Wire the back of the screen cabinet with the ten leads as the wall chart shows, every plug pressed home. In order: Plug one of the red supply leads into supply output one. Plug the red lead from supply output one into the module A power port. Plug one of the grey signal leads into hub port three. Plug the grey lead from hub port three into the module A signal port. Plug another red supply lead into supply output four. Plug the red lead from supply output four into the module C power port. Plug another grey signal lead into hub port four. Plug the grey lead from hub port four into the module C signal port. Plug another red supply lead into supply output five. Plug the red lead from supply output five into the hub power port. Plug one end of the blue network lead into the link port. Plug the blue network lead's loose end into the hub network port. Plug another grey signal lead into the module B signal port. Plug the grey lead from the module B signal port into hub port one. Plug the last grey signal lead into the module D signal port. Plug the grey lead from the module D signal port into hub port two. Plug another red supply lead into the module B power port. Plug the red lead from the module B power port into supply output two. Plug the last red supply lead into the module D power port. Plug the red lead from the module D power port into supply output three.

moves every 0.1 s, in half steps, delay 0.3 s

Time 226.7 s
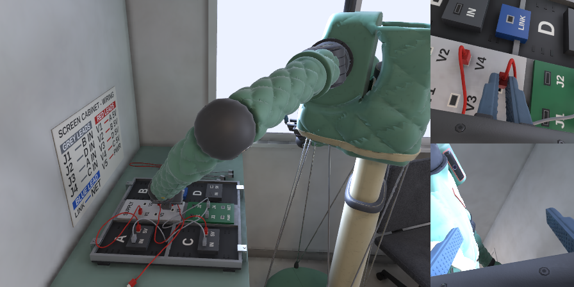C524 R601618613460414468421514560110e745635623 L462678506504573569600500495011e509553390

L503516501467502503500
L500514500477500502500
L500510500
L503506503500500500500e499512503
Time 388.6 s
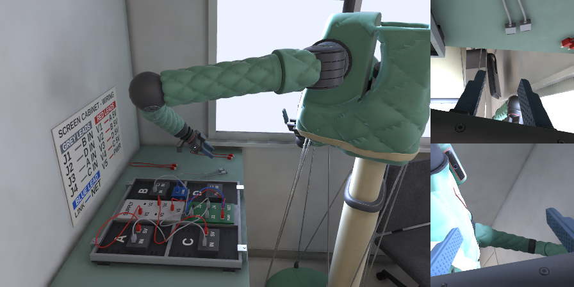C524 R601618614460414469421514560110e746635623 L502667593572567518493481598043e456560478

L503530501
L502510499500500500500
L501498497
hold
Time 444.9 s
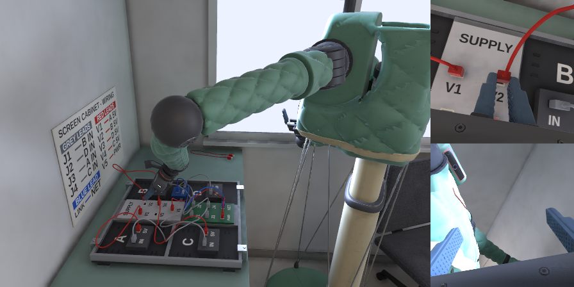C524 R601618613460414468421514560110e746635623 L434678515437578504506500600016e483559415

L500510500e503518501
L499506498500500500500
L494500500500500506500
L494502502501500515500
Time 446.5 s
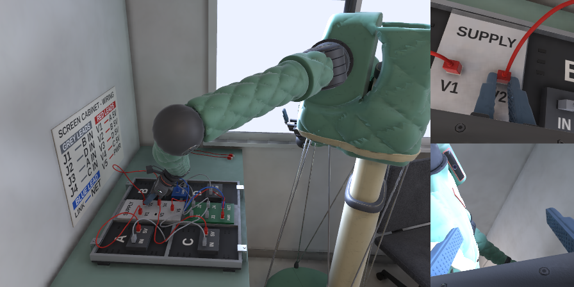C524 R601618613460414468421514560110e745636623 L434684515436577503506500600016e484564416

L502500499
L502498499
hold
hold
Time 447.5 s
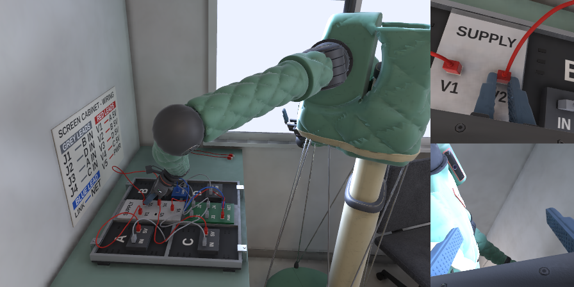C524 R601618613460414468421514560110e746636623 L434684515436577504506500600016e484564415

hold
hold
hold
hold
hold
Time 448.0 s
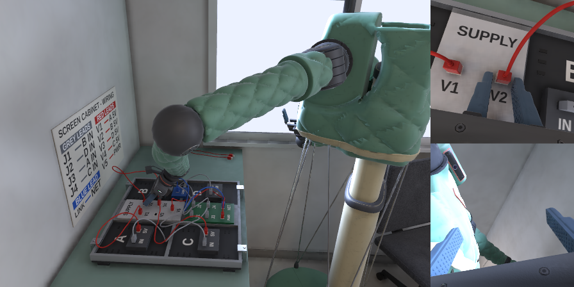C524 R601617613460414468421514560110e746636623 L434684515437577503505500600026e484564416

hold
L518480498
L533460497e511484483
L544444498e516478478
L549438500e519478474
L548432498
L547428503
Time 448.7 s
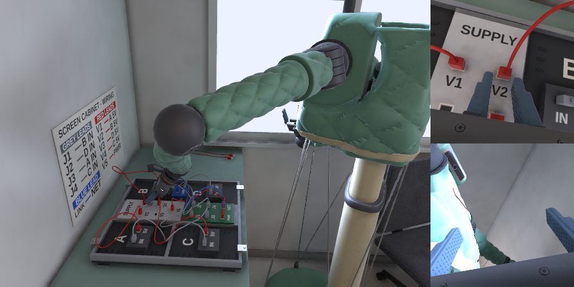C524 R601618613460414468421514560110e746636623 L437681515437577503505500600026e485563413

L552424522498500494500
L560424551499502484500
L562442586497502473500e455486547
L562466610496502465500e428490584
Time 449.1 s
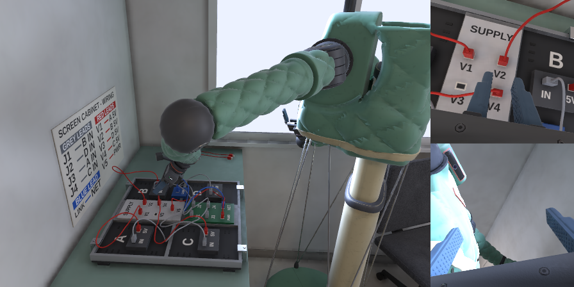C524 R601618613460414468421514560110e746635623 L446668514436577503505500600026e490558407

L561476627497502461500e417494607
L562480629497502461500e420496617
L563482626497502461500e427500619
L565482626496502459500e431498624
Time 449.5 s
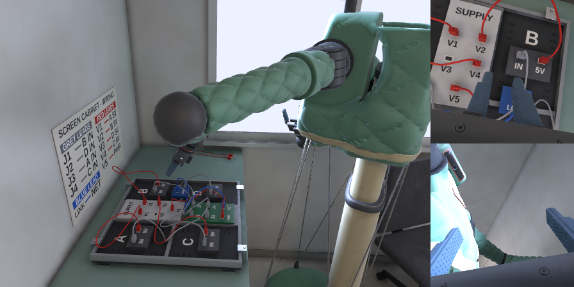C524 R601618613460414469422514560110e745636623 L458656530450586503507500600026e483555415

L566486623498502458500e440502627
L566490628498502458507e446510631
L566500629496500459500e453522633
L564506630496502459500e462532634
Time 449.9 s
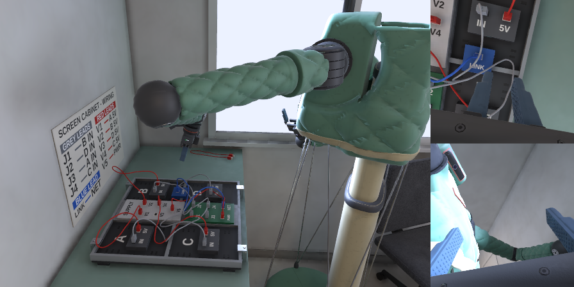C524 R601618613460414469421515560110e745635623 L471653555476597501508501600026e468555438

L566512629496502459500e470538633
L564516624497502461500e481546627
L563522620497502461500e490554624
L562528618497502461500e498564623
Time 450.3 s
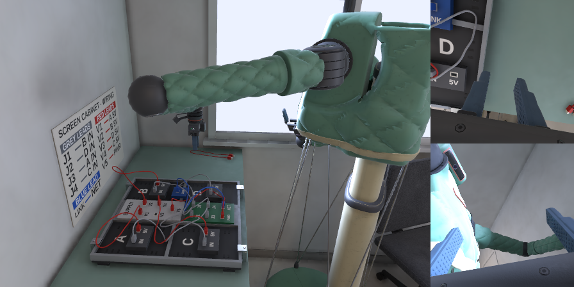C524 R601618613460414469421514560110e746635623 L483653581505600499509501600033e458558465

L560534617497500461500e508572620
L560536617497500461500e517576621
L560538617497502461500e526580624
L557536614498502463500e535582619
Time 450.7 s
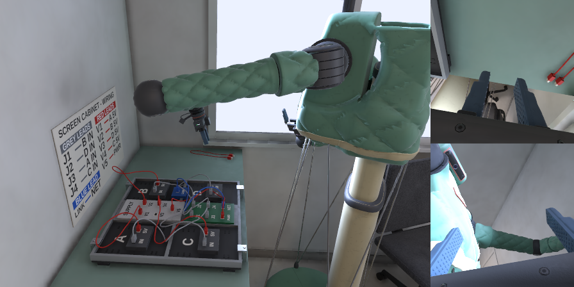C524 R601618614460414469421515560110e746635623 L496658607532595495511501599033e456569491

L555538608498500463500e542584615
L547538594497500467500e546576602
L530544557500500481500
L514544521
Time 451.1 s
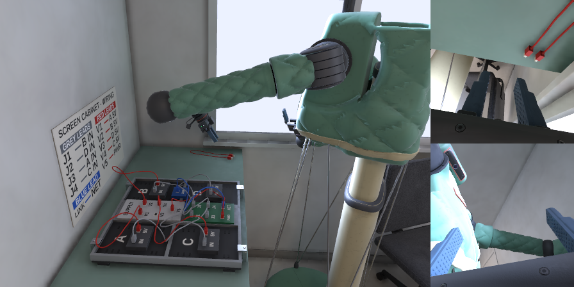C524 R601618614460414469421515560110e746635623 L508666631557582492512501599033e460584516

L501530497
hold
hold
L499498498500500500500
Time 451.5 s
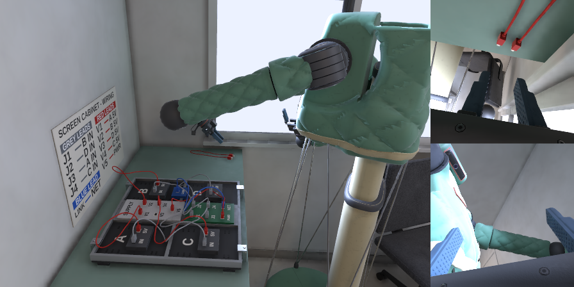C524 R602618614460414469421515560110e746635623 L514675645569572491512501599033e467596530

hold
L501500497500500500488
L509512495
L518526492499502498500
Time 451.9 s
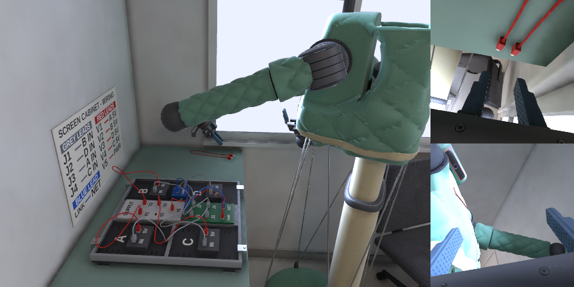C524 R602618614460414469421514560110e746635623 L514676645569572491512500599033e468597530

L530544488499504496500
L535556484501504496500e521536512
L535556484501504496500
L528546488
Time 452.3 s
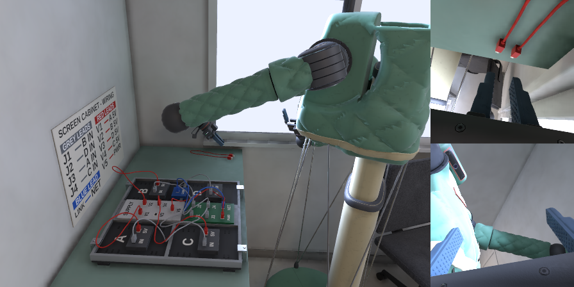C524 R602618614460414469421514560110e746635623 L516679645569571491513501599021e469599530

L519536493499500498500
L513532494
L507526495
L507526495
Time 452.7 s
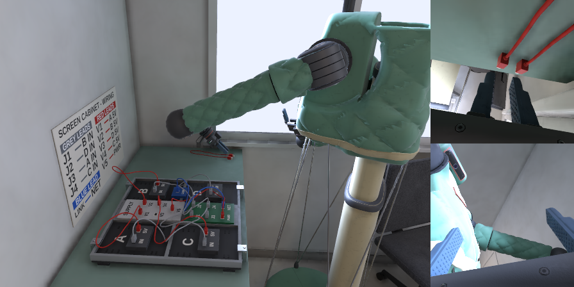C524 R602618614460414469421514560110e746635623 L522690642571569489515500599021e472606531

L503516497
hold
hold
L501496497
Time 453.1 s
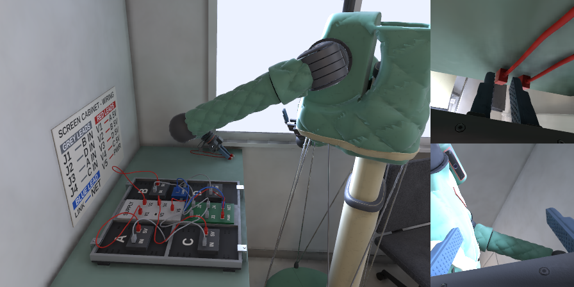C524 R602618614460414469421514560110e746635623 L524696642572569489515501599021e475610532

hold
hold
L501496496
L500496494
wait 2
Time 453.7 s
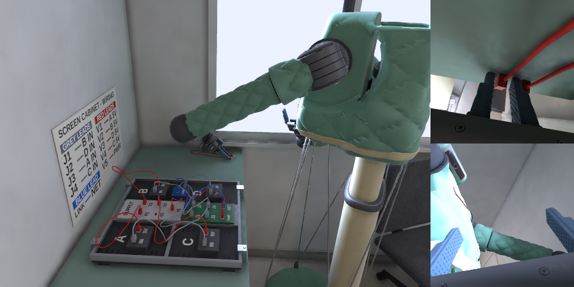C524 R602618614460414469421514560110e746635623 L524697642572569489515501599021e475610532

hold
L501498497500500500479
hold
hold
hold
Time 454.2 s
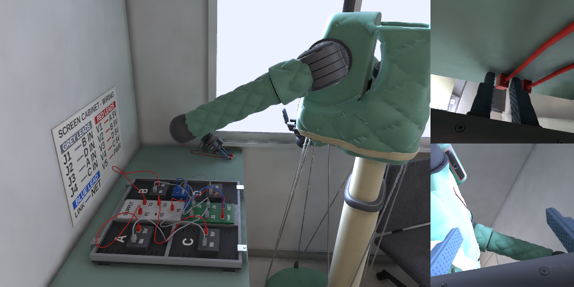C524 R602618614460414469421514560110e746635623 L524697641572569489515501599021e475610531

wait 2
L499476498e493486505
L499450498
L499422498
L502410493503502501500
L496406476517508505500e466452463
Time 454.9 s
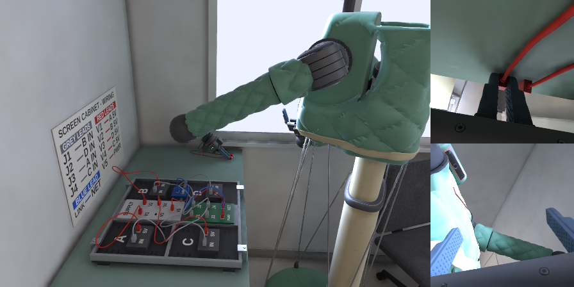C524 R602618614460414469421514560110e746635623 L524696641572569489515501599011e474609531

L491416455531516510500
L483432432546522516500
L481446420556528521500
L479456414558530522500
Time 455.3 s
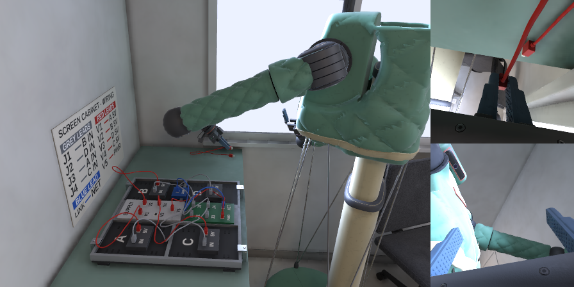C524 R602618614460414469421514560110e746635623 L524682641571570489516499599011e469601526

L479456414559530524500e488472362
L477454410559530528500e494464354
L477454410557528531500
L477460404555528532500
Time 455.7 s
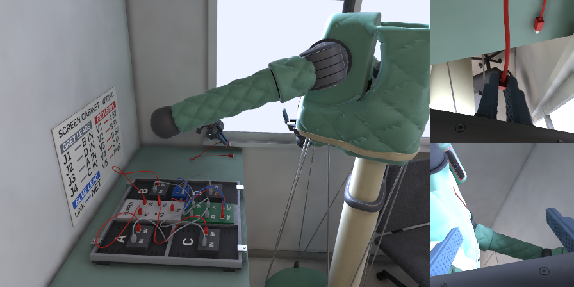C524 R602618614460414469421514560110e746635623 L520668625559581506537466586011e462593502

L475464397554530534500
L475474390551528537500e543466332
L470480383549526542500
L471490381545526544500
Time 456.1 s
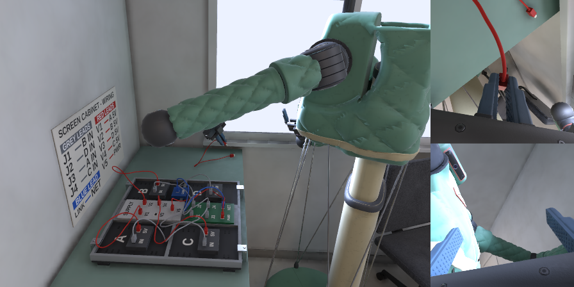C524 R601618614460414469421514560110e746635623 L515659606544584531563447557011e463586469

L472500378540526548500
L473508380534524548500
L471514381530522551500
L475514390523522549500
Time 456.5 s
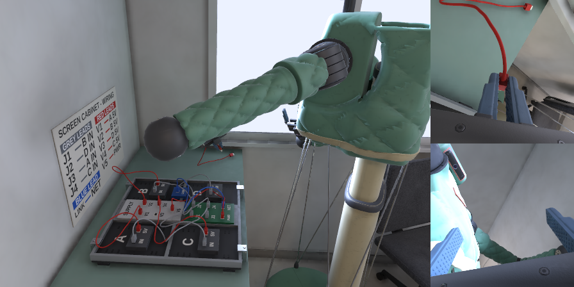C524 R601618613460414468421514560110e746635623 L509655583528580552586454524011e475579434

L479518404518520545500
L485532431511514532500
L492550465506508517500e514498487
L499562490e491516512
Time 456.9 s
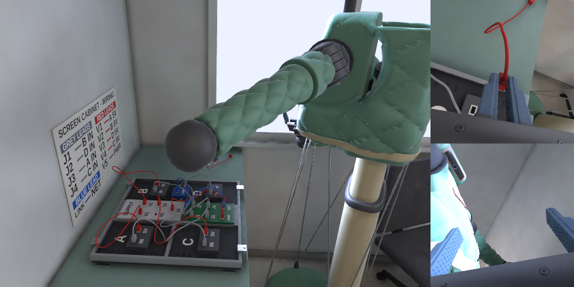C524 R601617613460414468422514560110e746635623 L503658558511574566599484502011e493569407

L500566500501500502500
L503558501
L504550499
L504528499
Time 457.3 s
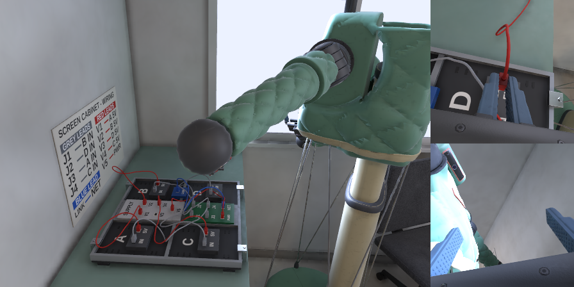C524 R601618613460414468422514560110e745636623 L500668549505572570600500494011e498568401

hold
L504498501
hold
hold
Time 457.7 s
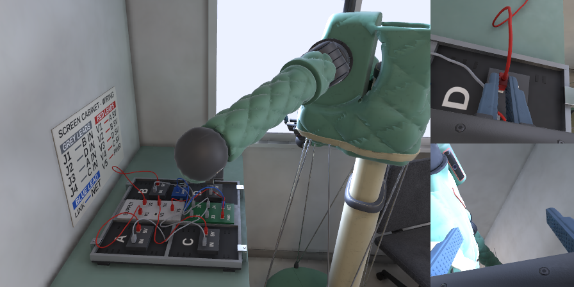C524 R601618613460414468421514560110e745635623 L500678549504571570600500494011e497573403

hold
hold
L503498501
L503498503
hold
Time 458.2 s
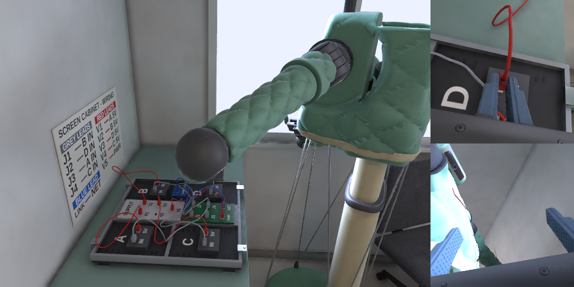C524 R601618613460414468421514560110e745635623 L500678549504572570600500494011e497573403

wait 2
L504506501494500502500
L504514501490500501500
L504516501492500501500
L503512503
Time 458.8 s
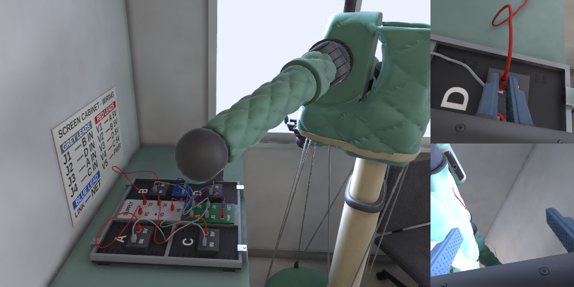C524 R601618613460414468421514560110e745635623 L500678549504572570600500494011e497574404

L502506506502500499500
L503502509506500500500
L505502507515500499500
L504504501523500498500
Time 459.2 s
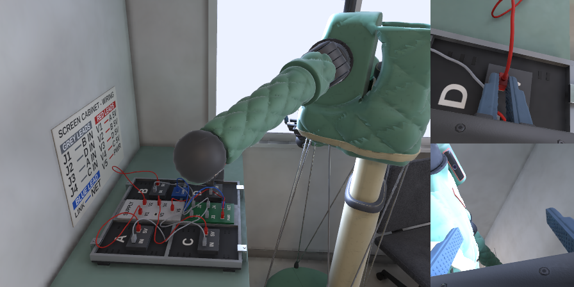C524 R601618613460414469421514560110e745635623 L501682549504575566600500494011e496576405

L503506497523500498500
L500508494519500500500
L502510493
L502510493
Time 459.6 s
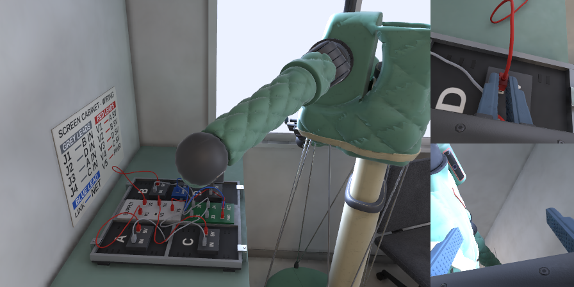C524 R601618613460414468421514560110e745635623 L501682550504568573600500494011e497576404

L503512497
L504514499494500500500
L504512501
L503508501
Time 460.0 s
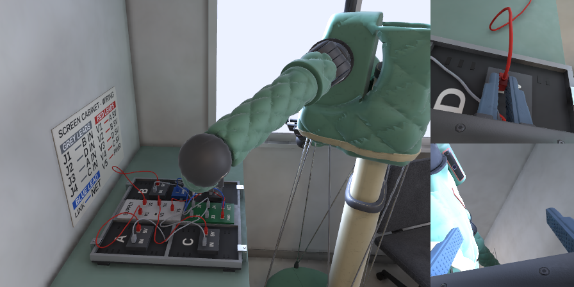C524 R601618613460414469422514560110e745636623 L501682549505560580600500494011e499577403

L502508499
hold
L504504499
L504502499
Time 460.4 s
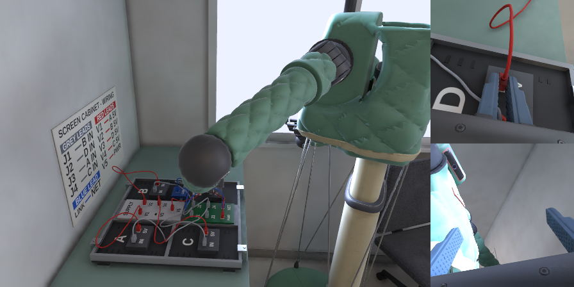C524 R601618613460414468421514560110e745636623 L501684549505561579600500494011e499577403

L504500499
hold
hold
L504500499498500501510
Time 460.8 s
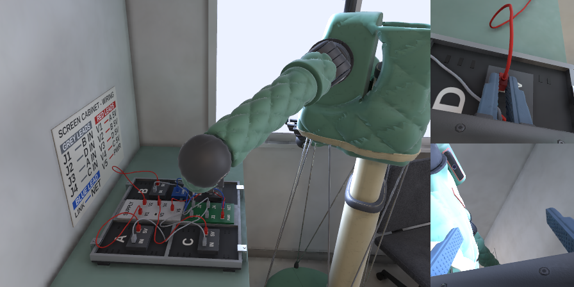C524 R601618613460414469421514560110e745636623 L501684549505561579600500494011e499577403

hold
hold
hold
hold
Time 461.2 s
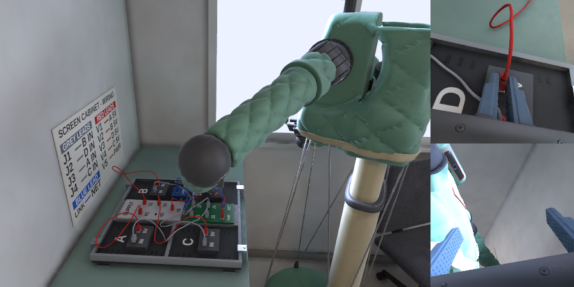C524 R601617613460414468421514560110e745636623 L501684549505562579600500494011e499577403

L503498501
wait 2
L501484485
L501470468
L501462460
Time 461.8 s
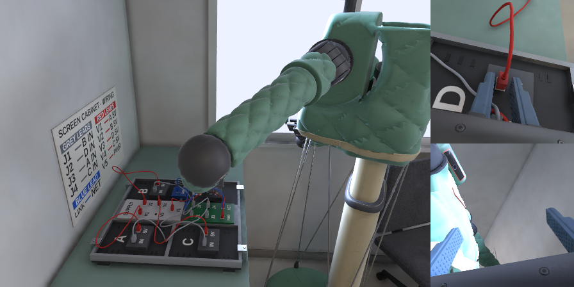C524 R601617613460414468421514560110e745635623 L501684549505562578600500494021e499577403

L502464463
L501466468
L502470476e505458485
L502478487
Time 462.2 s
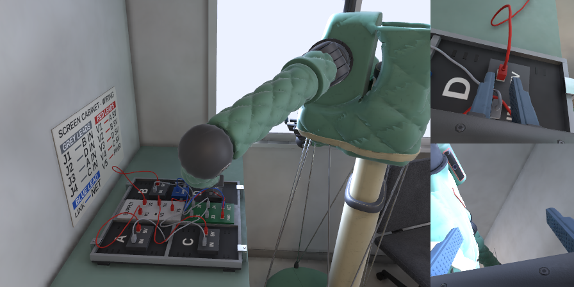C524 R601618613460414468421514560110e745635623 L500679543504562578600500494021e500570400

L503482490
L502482493
L504482492
L504482494
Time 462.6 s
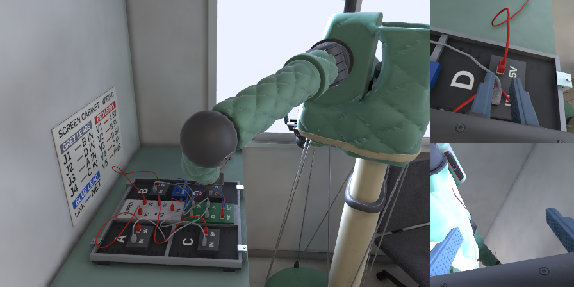C524 R601618613460414468421514560110e745636623 L500674538504562578600500494021e501561397

L504480494
L504482492
L504482492
Re498502501 L502482493e506484494
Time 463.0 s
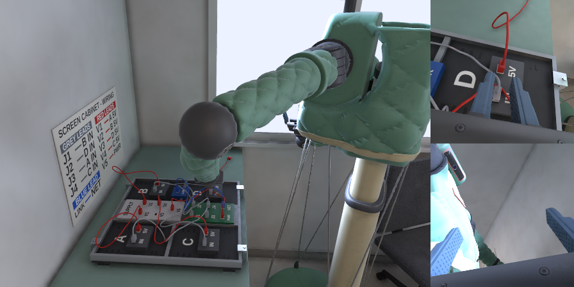C524 R601618613460414469421514560110e745636623 L500670536505562578600500494021e501556396

L504482492e516494486
L508480504501510508500e512498492
Re498504501 L511472530505530526500e496508506
L514468552507546540500e483516517
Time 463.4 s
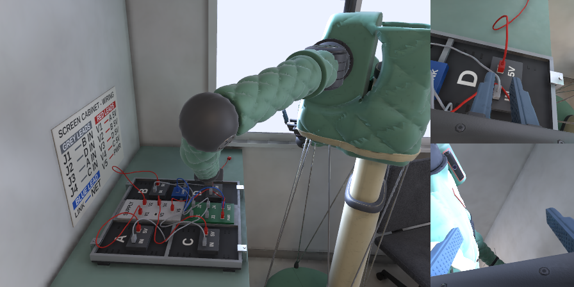C524 R601618613460414469421515560110e745636623 L499667534504562578600500495021e501552396

L516468564510554547500e476526523
L518470570509554550500e471530527
L518472570510554552500e469536534
L519470572512554553500
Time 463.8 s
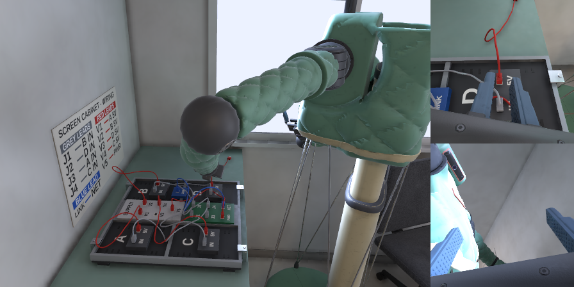C524 R601617613460414468422514560110e745636624 L501662538508562578596516477021e502553396

L518470570513554550500
L518470570513552550500
L515474569513552550500
L515478569513550550500
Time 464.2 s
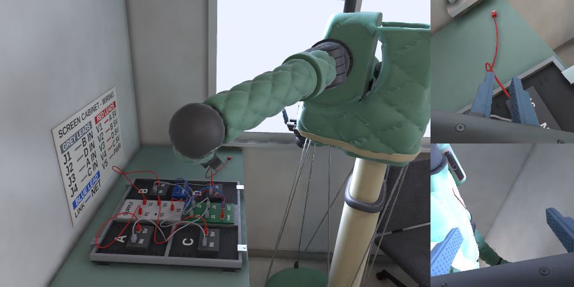C524 R601618613460414469421514560110e745636623 L504657554518560578564553444021e495559402

L517482573516552552500e442504575
L517484573516552552540e443502575
L517488573516552552540e445504580
L517494573516550552540e447504584
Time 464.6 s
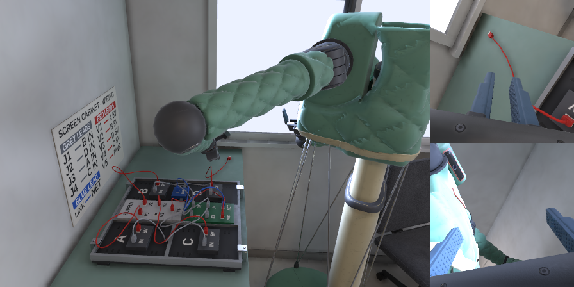C524 R601618613460414469421514560110e745636623 L506652568525561576518574435021e485561414

L515498573518550551536
L515500573517550549500
L517504573517550549500
L516508575518550551500
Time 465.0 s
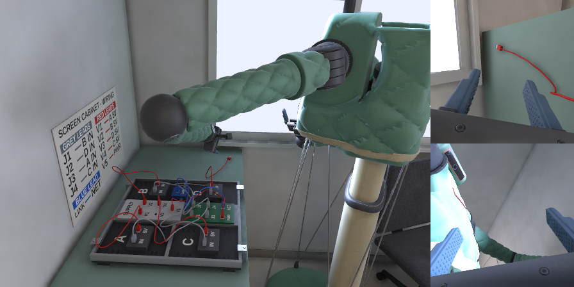C524 R601618613460414469422514560110e746636623 L509651583530562573466578447061e474562430

L516512575518550551500
L514514578518550553500
L516518577520550552500
L514518576520548550500
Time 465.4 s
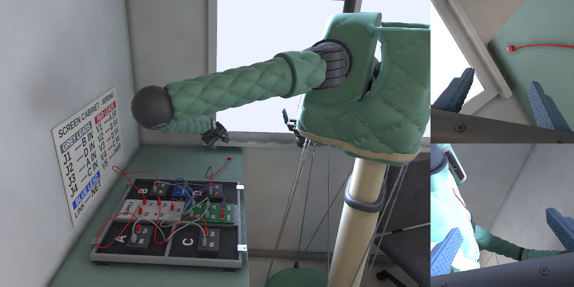C524 R601618613460414469421514560110e746636623 L511652598533564569427563476071e464562449

L516518575520550552500
L513520574520548550500e478470626
L512522564518542547500e483454627
L510526554515534537500e488460612
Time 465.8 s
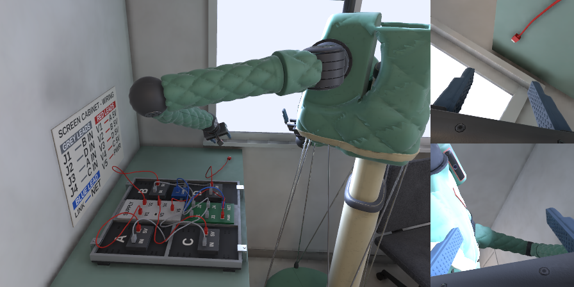C524 R601618613460414469421514560110e746635623 L514656614533567567406533513071e457561471

L507538527507518521500e497494571
L503538509e501518534
L501522497e500512513
L501504496500500500500e501504508
